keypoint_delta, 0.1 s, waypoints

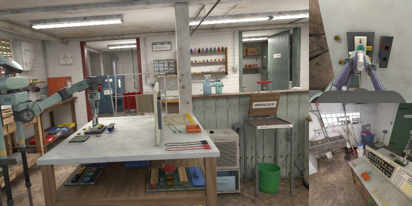R -493 297 1910, 0 100 0, 100 0 -3, 18. Base. Camera 1316, -1 13 99, 100 6 0

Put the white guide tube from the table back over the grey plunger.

R500508501506501499497501499
